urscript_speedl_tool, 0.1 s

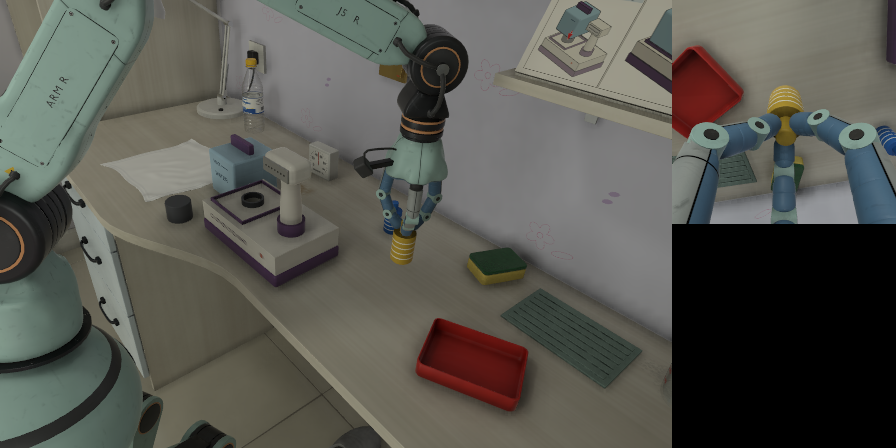R 127 405 625, -1 100 1, 6 -1 100, 10, tips 0 -11 146, 12 7 146, -13 7 146. Base. Camera 587, 2 55 84, 100 -4 0

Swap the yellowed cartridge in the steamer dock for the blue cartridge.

speedl(in_tool([-0.137, -0.168, 0.063, 0.00, 0.00, 0.00]), a=5)
rq_move(255)
set_thumb([0.000, 0.000, 0.000])
set_index([0.000, 0.000, 0.000])
set_middle([0.000, 0.000, 0.000])
set_base([0.000, 0.000, 0.00])
